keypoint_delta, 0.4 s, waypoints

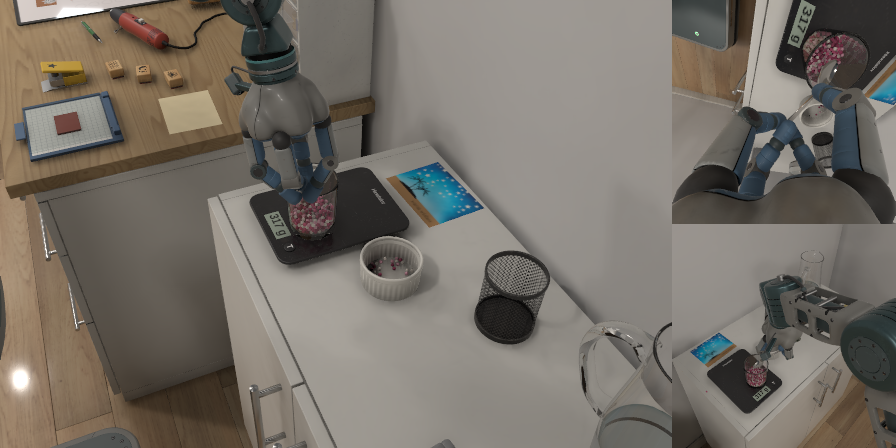R -41 550 657, 17 97 -19, 98 -18 -2, 0, tips 0 -9 156, 62 0 162, 0 10 157, 8 0 142. Camera 709, 1 68 73, 100 -1 0

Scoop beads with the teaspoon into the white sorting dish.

R509509548485481439494482440t500506497i500500500m500496498r494500505
